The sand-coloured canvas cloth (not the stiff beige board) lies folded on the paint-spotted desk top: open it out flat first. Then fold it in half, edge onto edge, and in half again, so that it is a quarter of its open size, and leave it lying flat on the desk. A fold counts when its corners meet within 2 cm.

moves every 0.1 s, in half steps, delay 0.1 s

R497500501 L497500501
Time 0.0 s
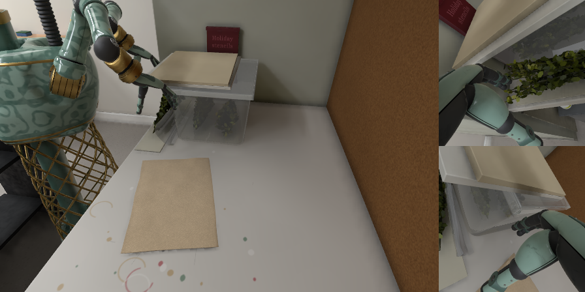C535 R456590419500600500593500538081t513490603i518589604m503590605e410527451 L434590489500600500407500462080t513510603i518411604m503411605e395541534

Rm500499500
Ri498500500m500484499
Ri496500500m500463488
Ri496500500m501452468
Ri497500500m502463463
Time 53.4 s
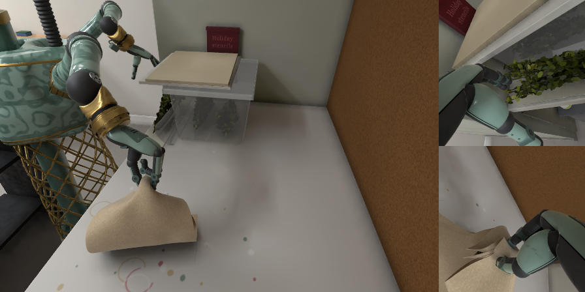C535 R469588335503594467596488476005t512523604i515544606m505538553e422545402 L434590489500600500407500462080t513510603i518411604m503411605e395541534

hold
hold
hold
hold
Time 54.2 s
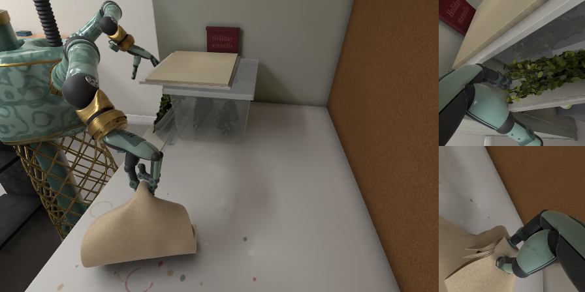C535 R469586333504593464596487476005t512523604i515544606m505538553e422545402 L434590488500600500407500462080t513510603i518411604m503411605e395541534

R494428545501500507500
R494426545501500503500
R494426545502500496500
R494426545501500492500
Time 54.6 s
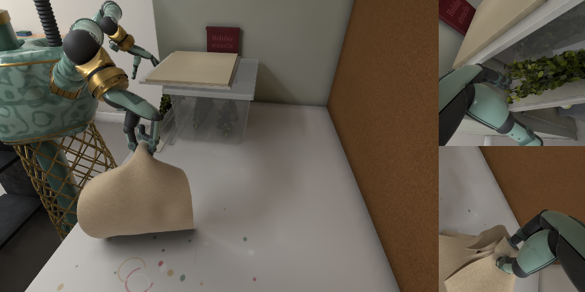C535 R468569343501594465597490476005t512523604i515544606m505538553e421537411 L434590489500600500407500462080t513510603i518411604m503411605e395541534

R494426545501500487500
R493428547502500486500e491480531
R494434552503500488500
R498454566509498495500
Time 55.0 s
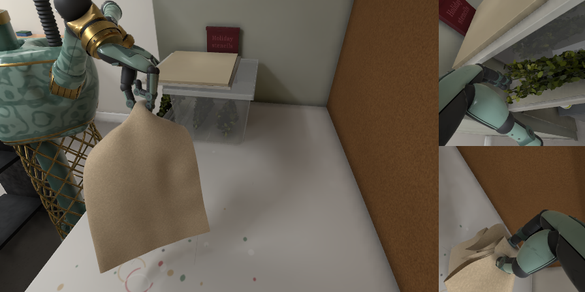C535 R468554353509594466595482476005t512523604i515544606m505538553e418532419 L434590489500600500407500462080t513510603i518411604m503411605e395541534

R498474577514498502500
R498488582519498506500
R499494584521498507500
R499494584521498507500
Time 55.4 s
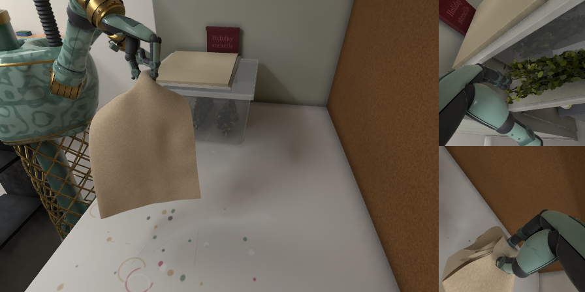C535 R468548370508597477596486475005t512523604i515544606m505538553e417529428 L434590489500600500407500462080t513510603i518411604m503411605e395541534

R498494584523498507500e506500533
R498494582523498507500e507502531
R498496577519498506500e504502528
R498496562515498506500e502502520
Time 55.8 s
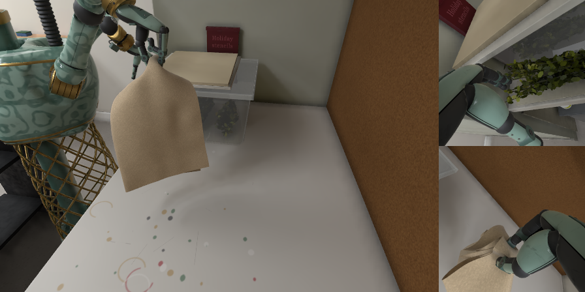C535 R469547388503600493597495475005t512523604i515544606m505538553e417528436 L434590489500600500407500462080t513510603i518411604m503411605e395541534

R498496547511498505500e502502512
R496498524508498501500t501508499e503502503
R497500507
hold
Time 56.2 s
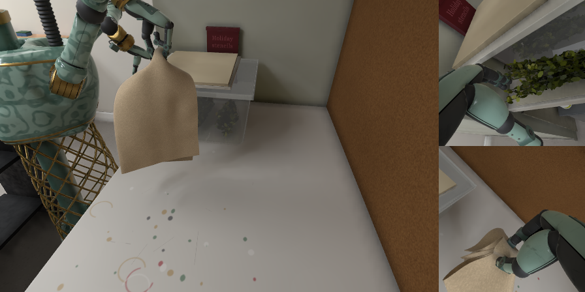C535 R469547396500600499597500476005t512523604i515544606m505538553e417528439 L434590489500600500407500462080t513510603i518411604m503411605e395541534

hold
hold
hold
hold
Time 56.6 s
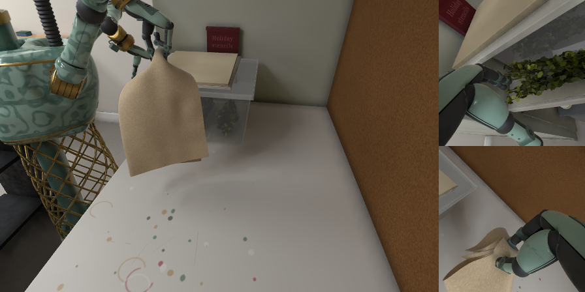C535 R469547396500600500597500476005t512523604i515544606m505538553e417528438 L434590489500600500407500462080t513510603i518411604m503411605e395541534

hold
hold
hold
hold
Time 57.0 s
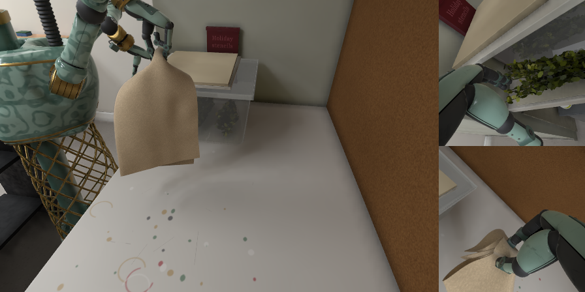C535 R469547396500600500597500476005t512523604i515544606m505538553e417528438 L434590489500600500407500462080t513510603i518411604m503411605e395541534

hold
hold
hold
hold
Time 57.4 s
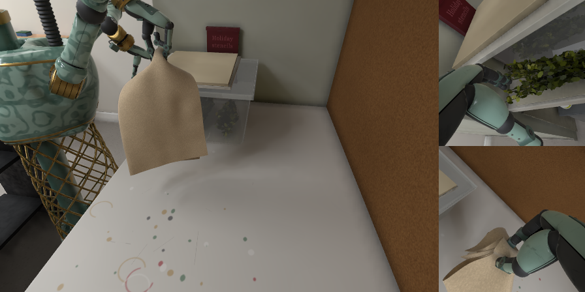C535 R469547396500600500597500476005t512523604i515544606m505538553e417528438 L434590489500600500407500462080t513510603i518411604m503411605e395541534

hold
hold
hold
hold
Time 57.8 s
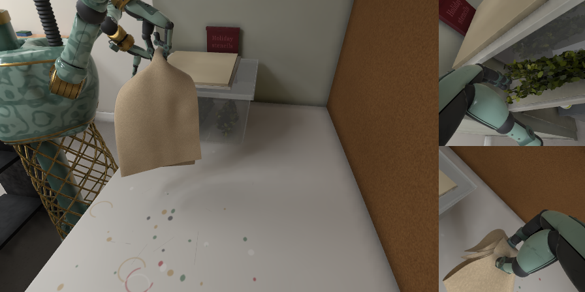C535 R469547396500600500597500476005t512523604i515544606m505538553e417528438 L434590489500600500407500462080t513510603i518411604m503411605e395541534

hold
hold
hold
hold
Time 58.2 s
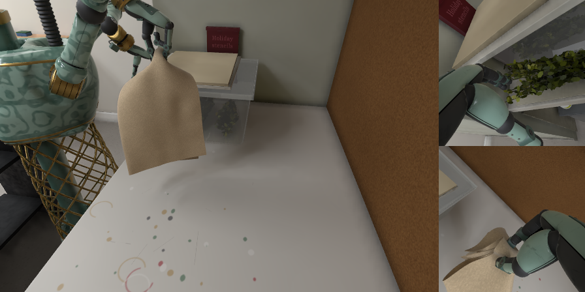C535 R469547396500600500597500476005t512523604i515544606m505538553e417528438 L434590489500600500407500462080t513510603i518411604m503411605e395541534

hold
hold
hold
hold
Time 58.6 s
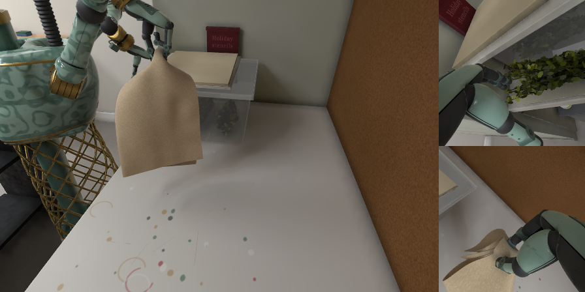C535 R469547396500600500597500476005t512523604i515544606m505538553e417528438 L434590489500600500407500462080t513510603i518411604m503411605e395541534

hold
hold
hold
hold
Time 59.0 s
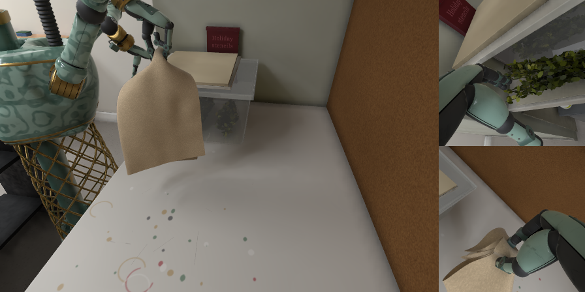C535 R469547396500600500597500476005t512523604i515544606m505538553e417528438 L434590489500600500407500462080t513510603i518411604m503411605e395541534

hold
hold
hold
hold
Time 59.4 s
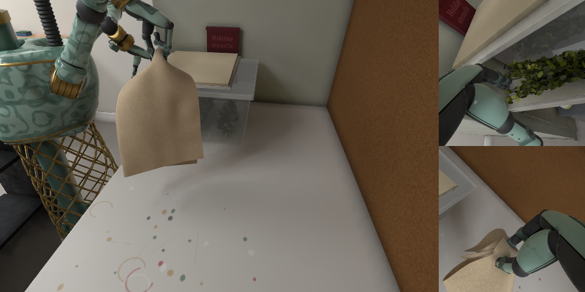C535 R469547396500600500597500476005t512523604i515544606m505538553e417528438 L434590489500600500407500462080t513510603i518411604m503411605e395541534

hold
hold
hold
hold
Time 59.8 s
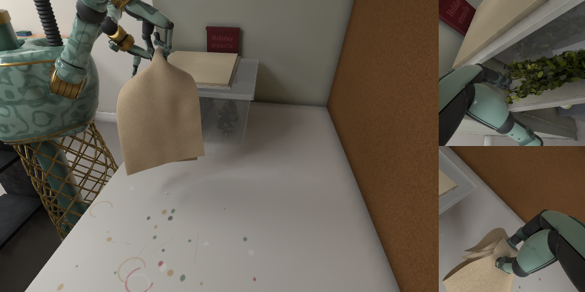C535 R469547396500600500597500476005t512523604i515544606m505538553e417528438 L434590489500600500407500462080t513510603i518411604m503411605e395541534

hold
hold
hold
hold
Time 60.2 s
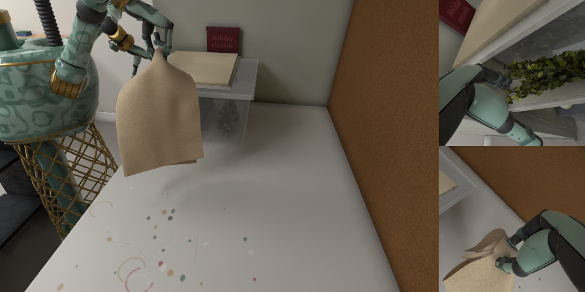C535 R469547396500600500597500476005t512523604i515544606m505538553e417528438 L434590489500600500407500462080t513510603i518411604m503411605e395541534

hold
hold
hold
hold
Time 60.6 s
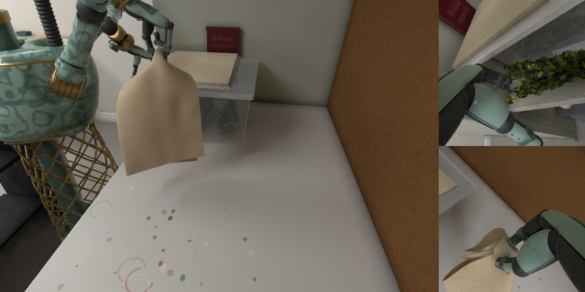C535 R469547396500600500597500476005t512523604i515544606m505538553e417528438 L434590489500600500407500462080t513510603i518411604m503411605e395541534

R495498502509500499500
R495496502519498497500
R496494500525498493500
R496494500529498493500
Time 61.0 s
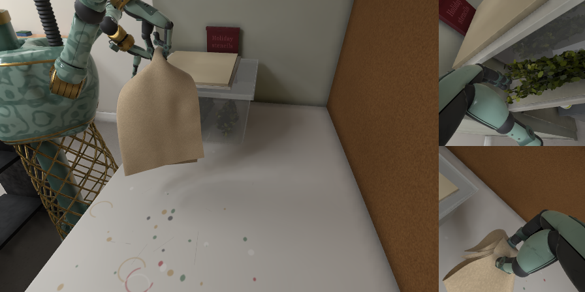C535 R469546397502600509597500477005t512523604i515544606m505538553e416527434 L434590489500600500407500462080t513510603i518411604m503411605e395541534

R496496500531496493500
R496496500531496493500
R495494502531498493500
R495494502531498493500
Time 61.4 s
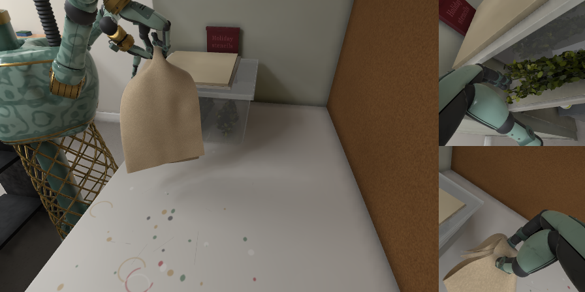C535 R468545397506595532598501479005t512523604i515544606m505538553e414527425 L434590489500600500407500462080t513510603i518411604m503411605e395541534

R495496502531498493500
R497498503531498493500
R497498503529496493500
R496496500526498494500
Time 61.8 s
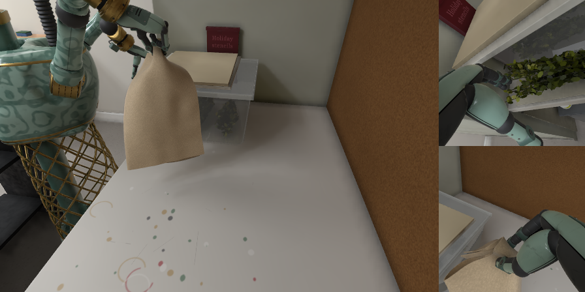C535 R468544398509586551598501481005t512523604i515544606m505538553e413528420 L434590489500600500407500462080t513510603i518411604m503411605e395541534

R496496500522498494500
R497498503517498496500
hold
hold
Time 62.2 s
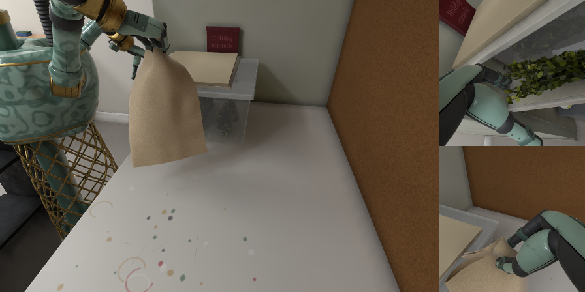C535 R468543398511575566599500483005t512523604i515544606m505538553e412529415 L434590489500600500407500462080t513510603i518411604m503411605e395541534

hold
hold
hold
hold
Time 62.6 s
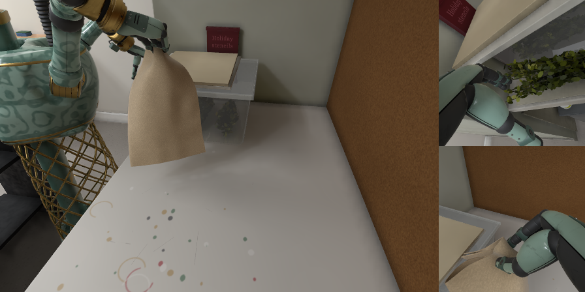C535 R468543398511575565598500483005t512523604i515544606m505538553e412529415 L434590489500600500407500462080t513510603i518411604m503411605e395541534

hold
hold
hold
hold
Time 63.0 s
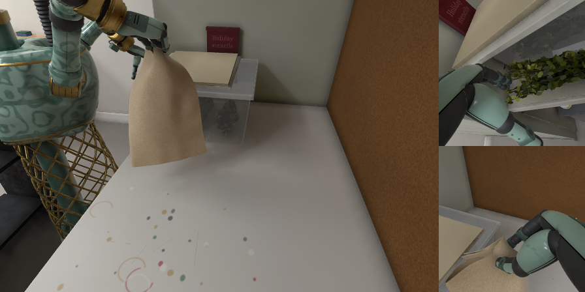C535 R468544398511575565598500483005t512523604i515544606m505538553e412529415 L434590489500600500407500462080t513510603i518411604m503411605e395541534

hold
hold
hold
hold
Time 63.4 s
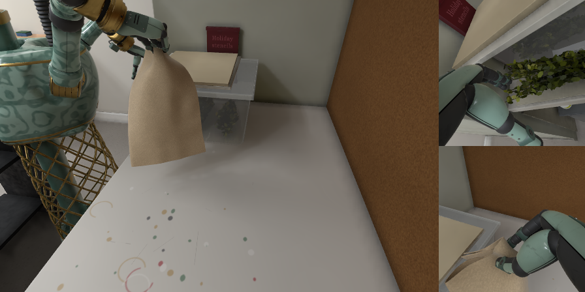C535 R468544398511575565598500483005t512523604i515544606m505538553e412529415 L434590489500600500407500462080t513510603i518411604m503411605e395541534

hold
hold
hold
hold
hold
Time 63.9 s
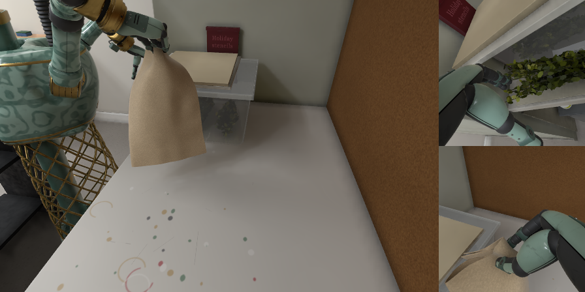C535 R468544398511575565598500483005t512523604i515544606m505538553e412529415 L434590489500600500407500462080t513510603i518411604m503411605e395541534

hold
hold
R495516485498500499500
R493532469494500500500
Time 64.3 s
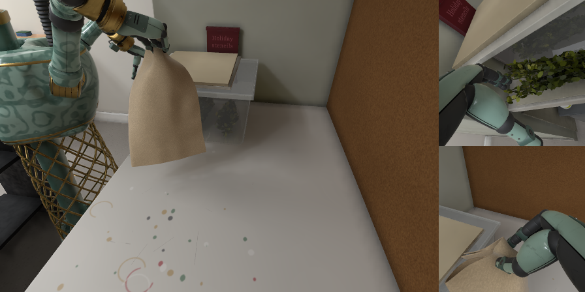C535 R468544398511575565598500483005t512523604i515544606m505538553e412529414 L434590489500600500407500462080t513510603i518411604m503411605e395541534

R494542458491500501500e516520476
R495544455489500500500
R496544453486500498500
R494542452484500498500
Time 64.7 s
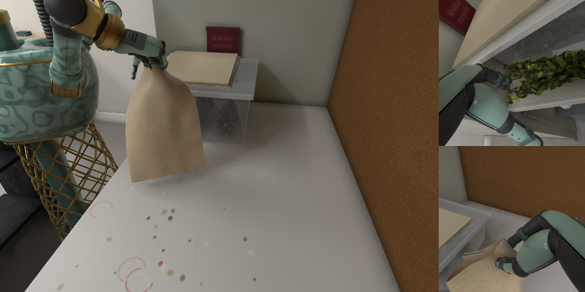C535 R468552389511578561598499483005t512523604i515544606m505538553e414532411 L434590489500600500407500462080t513510603i518411604m503411605e395541534

R492540451482502497500
R494540452480502496500
R494544456478500500500
R495550459477500503500
